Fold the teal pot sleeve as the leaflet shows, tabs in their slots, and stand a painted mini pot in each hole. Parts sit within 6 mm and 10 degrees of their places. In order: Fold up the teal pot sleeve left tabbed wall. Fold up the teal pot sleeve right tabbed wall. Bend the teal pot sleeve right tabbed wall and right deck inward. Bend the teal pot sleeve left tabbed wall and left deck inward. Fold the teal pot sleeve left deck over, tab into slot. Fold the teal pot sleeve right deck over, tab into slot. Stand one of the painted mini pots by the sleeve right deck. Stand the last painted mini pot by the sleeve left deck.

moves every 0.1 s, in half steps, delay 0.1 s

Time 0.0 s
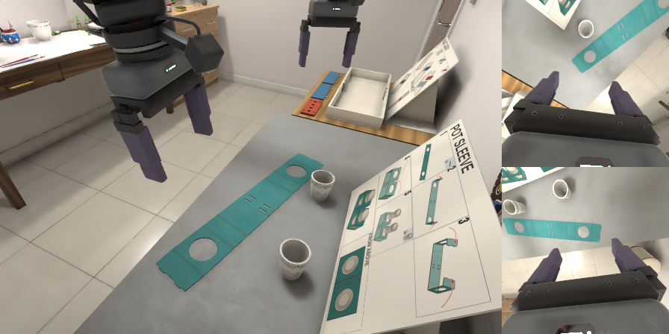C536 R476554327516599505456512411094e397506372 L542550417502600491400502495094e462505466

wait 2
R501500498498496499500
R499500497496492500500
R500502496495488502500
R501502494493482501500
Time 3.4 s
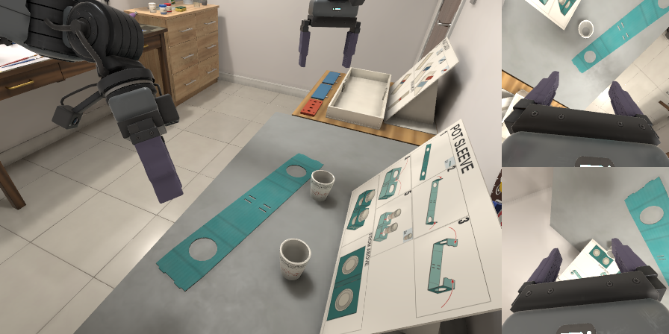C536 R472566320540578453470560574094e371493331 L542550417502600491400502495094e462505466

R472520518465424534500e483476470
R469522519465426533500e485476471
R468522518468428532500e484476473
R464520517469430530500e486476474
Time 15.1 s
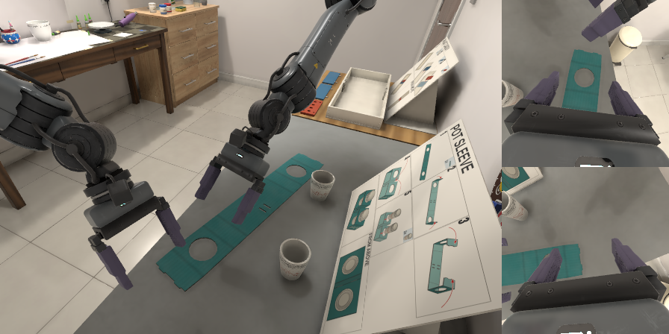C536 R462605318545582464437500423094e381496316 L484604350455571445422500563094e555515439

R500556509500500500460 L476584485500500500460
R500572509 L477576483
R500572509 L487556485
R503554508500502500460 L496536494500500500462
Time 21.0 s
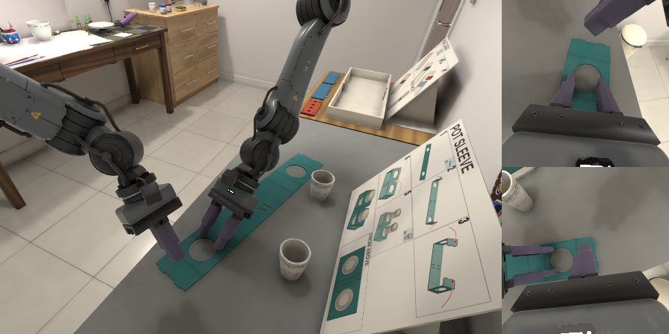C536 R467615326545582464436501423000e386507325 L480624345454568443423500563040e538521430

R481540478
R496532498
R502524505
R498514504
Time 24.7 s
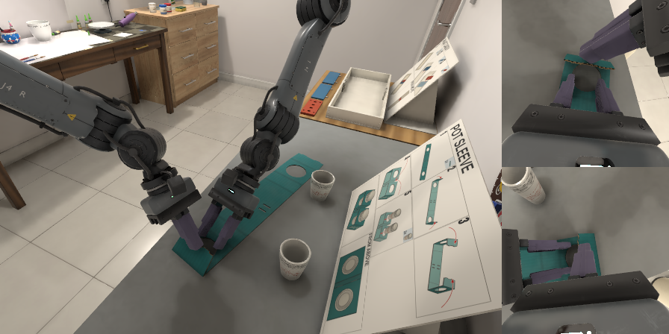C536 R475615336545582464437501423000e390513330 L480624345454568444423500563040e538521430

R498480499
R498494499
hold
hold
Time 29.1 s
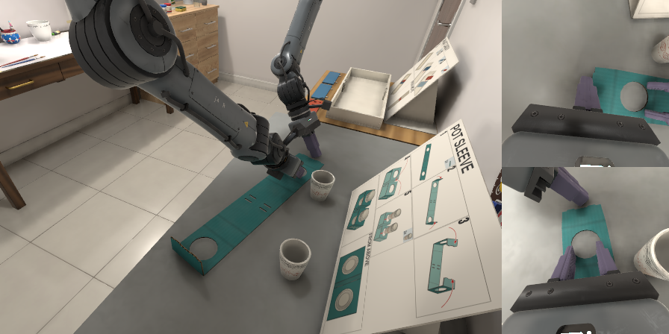C536 R534624412546569556577500437040e460522338 L555625432545582464437500423000e547508498

L492490488
L491482487
L487476485
L485472480
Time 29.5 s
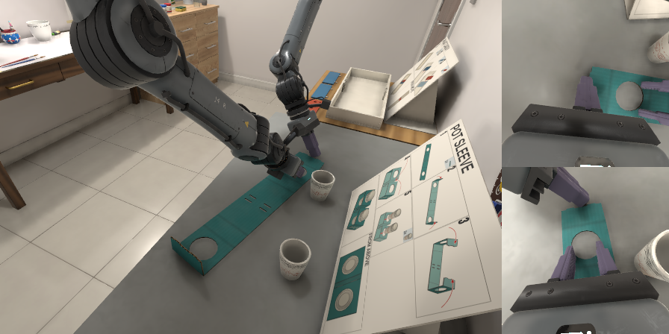C536 R534624412546569556577500437040e460522338 L554623431545582464437501423000e547508498

L480472476
L475474469
L468480464
L464490457
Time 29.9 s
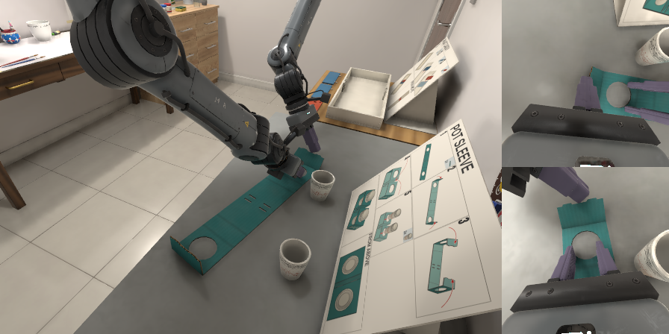C536 R534624412546569556577500437040e460522338 L551617428545582465437502423000e548506499

L462504454
L464516457
L470524469
L479530479
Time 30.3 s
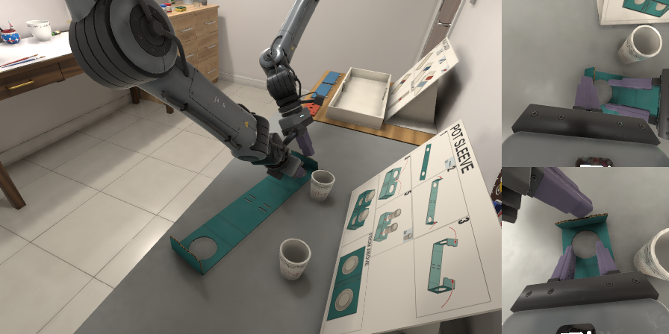C536 R534624411546569556577500437040e460522338 L545617420545582463436500423000e545511495

L484530486
L490524493
L495518498
hold
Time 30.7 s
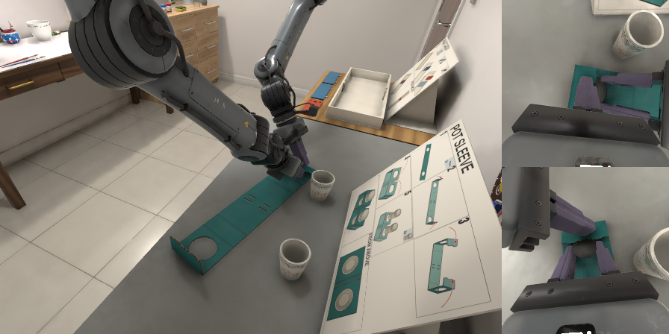C536 R534624411546569556577500437040e460522338 L542622416545581463436500423000e541515491

hold
hold
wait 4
L499496502
L506460511
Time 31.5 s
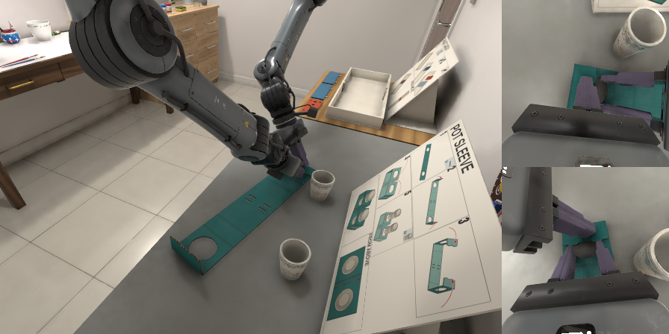C536 R534624411546569556577500437040e460522338 L542623416545581463436500423000e541516490

L515424520
L523434528
L522464525
L513486515
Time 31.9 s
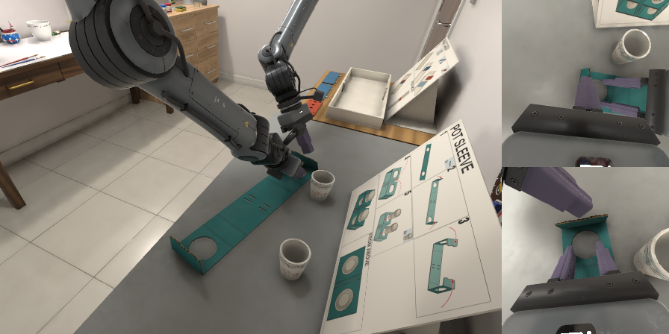C536 R534624411546569556577500437040e460522338 L545612420544582463436500423000e547509497

hold
hold
hold
L497500501
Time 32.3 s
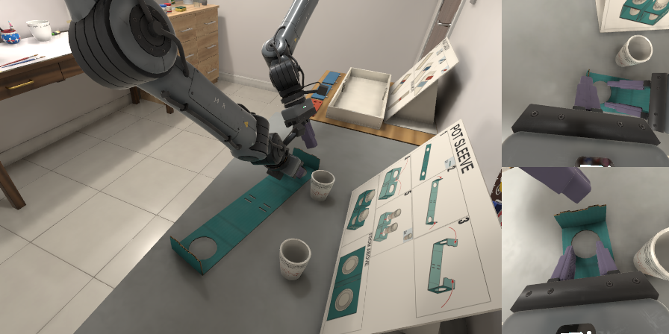C536 R534624411546569556577500437040e460522338 L547610422544582463436500423000e548506499

hold
R490506493 L508514512
R490482493 L528536535
R481476483 L525554531
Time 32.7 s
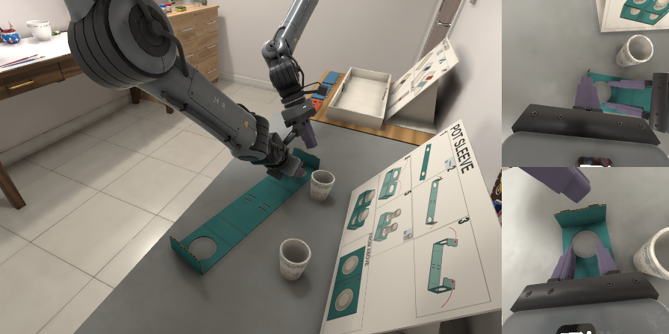C536 R533624411545570556577500437040e460522338 L547611423544582463436500423000e548506499

R468492459 L504566502
R461516450 L485556480
R476522470 L487532485
R496518498 L499512502
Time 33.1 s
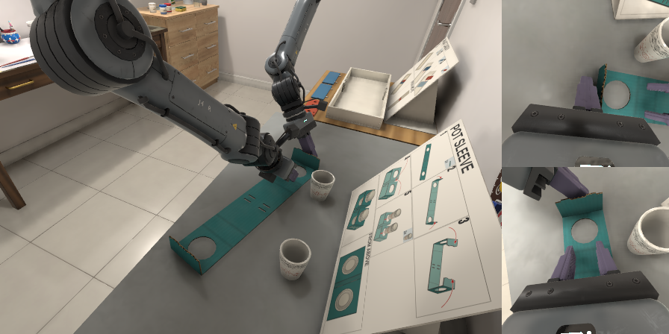C536 R527622403545571555577500436040e454521329 L549623425544582463436499423000e545511496

R501518503
R494520495
hold
hold
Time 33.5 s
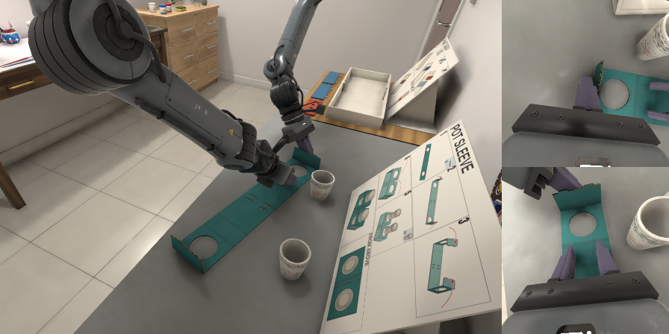C536 R527624403546569556577500436040e454521330 L549625425544582463436500423000e544511495

hold
L491502491
L486500483500502500500
L484494482
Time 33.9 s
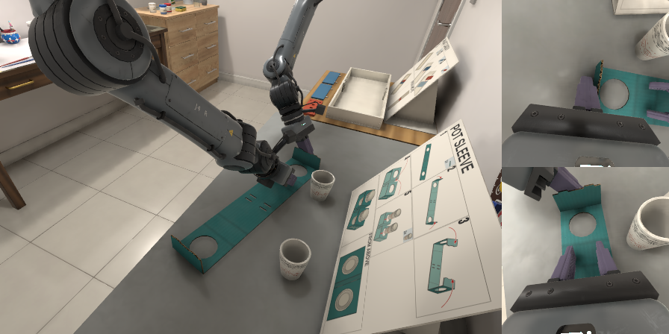C536 R527624403546569556577500436040e454521330 L549625424545582464436500423000e544512494

L490486489
L490466489
L486450483
L477442474e516486507
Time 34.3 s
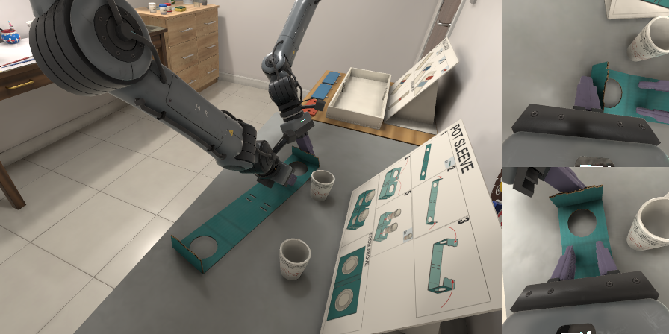C536 R527624403546569556577500436040e454521330 L547619423545582464436501423000e545511495

L470440464
L462446454
R488520492 L455458449
L457472450
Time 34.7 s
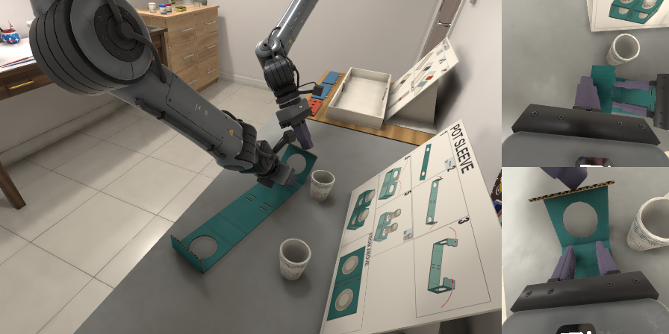C536 R527624403546569556577500436040e454521330 L542607416545582464436501423000e547509496

L463486457
L472494470
L481492483
L494468495
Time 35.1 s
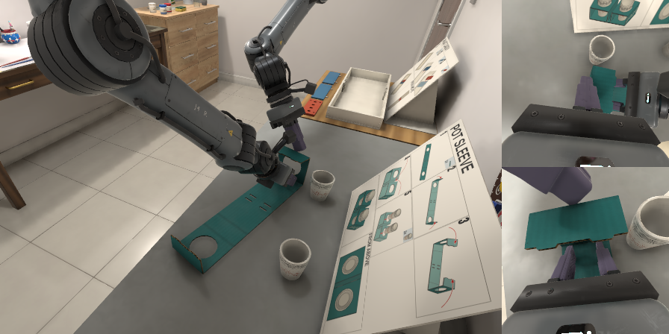C536 R527624403546569556577500436040e454521330 L535604408544582463436500423000e543514491

L501444503
L504458506
hold
hold
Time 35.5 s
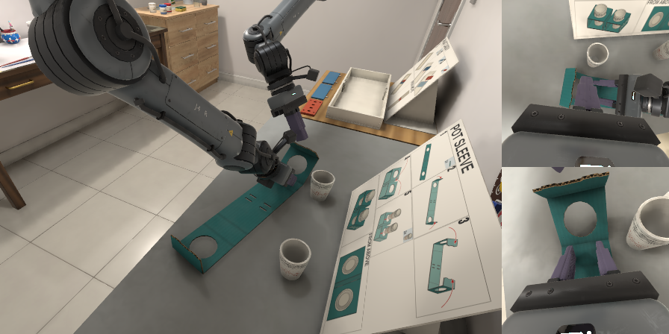C536 R527624403546569556577500436040e454521330 L535595408544582463436500424000e544512493

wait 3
L497500501
hold
L496500500
hold
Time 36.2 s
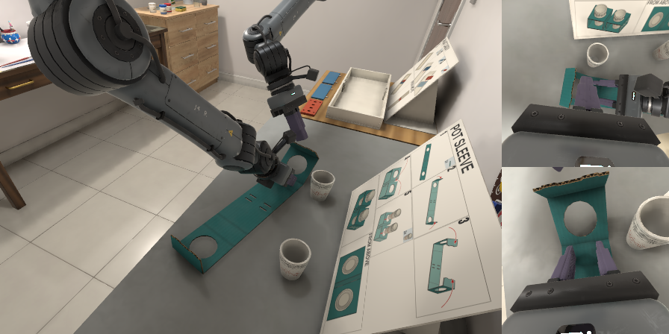C536 R527624403546569556577500436040e454521330 L535595408544582463436500423000e544512493

L497502501
hold
R491506496 L499496502
R491482496 L499488502
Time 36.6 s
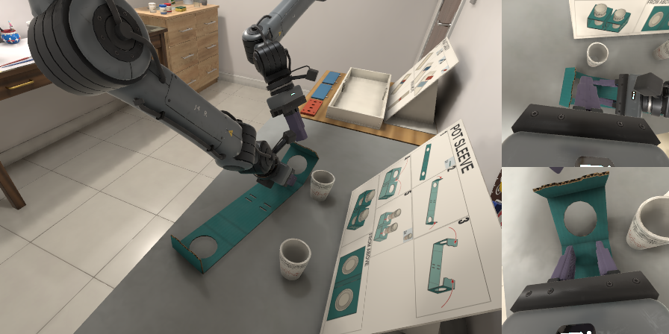C536 R527624403546569556577500436040e454521330 L535595408544582463436500423000e544512493

R491458491498508504460 L491490491500508500540
R488448479498524504500 L480498476498522499500
R472452461498534504500e423496461 L470506464496532500500
R460454449500536504500e414492461 L462514458496536500500
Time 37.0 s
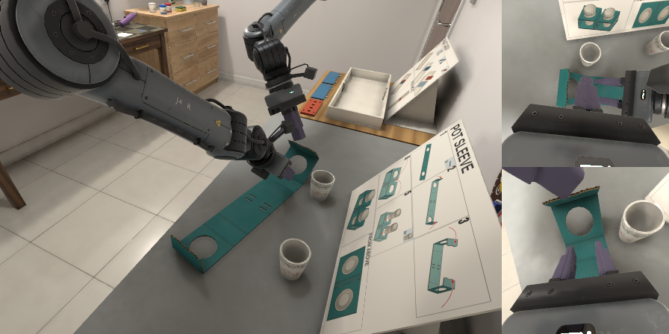C536 R524615399550572549569501428030e448520323 L532594405540581457428499431000e545512493

R453462439500536504500 L459518455496536500500
R450474431500536504500 L458520452496536500500
R448486430501536503500 L459522455496536500500
R445492431499536502500 L461522456495536502500
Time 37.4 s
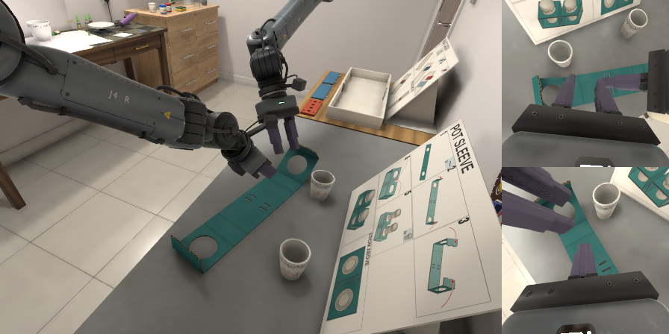C536 R513608385559574534547503412000e430517315 L523598395527580446412498453040e548513490

R443494428498536504500 L461522456495536502500
R444496429500536504500 L460522458496536500500
R444498429500536504500 L458522457496536500500
R443500428498536504500 L460522458496536500500
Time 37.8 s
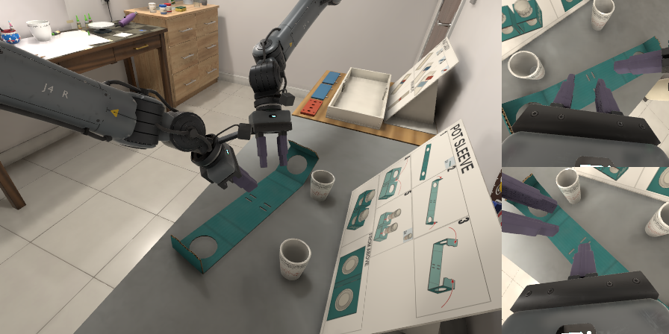C536 R501606369563576517521504402000e414512311 L514603385510577437402497479040e550514483

R444502431498536504500 L463522457496536500500
R444502431500536504500 L462524458496536500500
R444502431500536504500 L460524458496536500500
R442506430498536504500 L460522458496536500500
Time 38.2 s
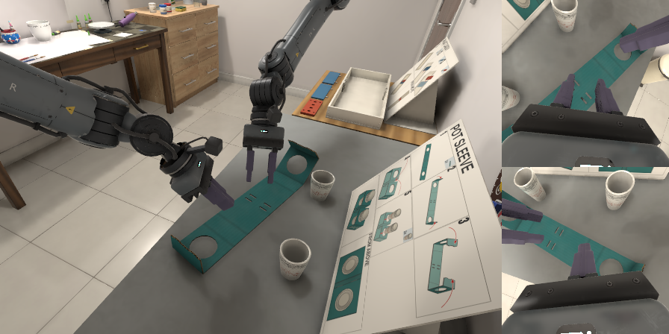C536 R488606353563578499493504400000e403507310 L506608376493575434400497507040e551516474

R442508430498536504500 L462522458497536501500
R442510430498536504500 L461524460497536501500
R443514432498536504500 L461524460496536500500
R444522435499536506500 L461524460496536500500
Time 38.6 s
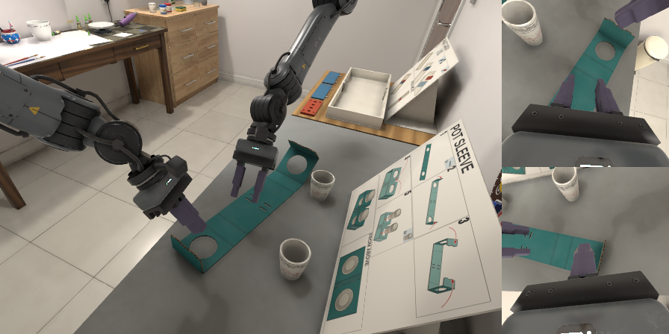C536 R476608337558579482466503406000e395503310 L497613366475573436406498534040e552518462

R457540450500536504500 L463526461496534500500
R479564473498536504500 L465530462496534500500
R494568499498530504500 L472528470498532499500
R505550509500522504500 L482522481498522499500
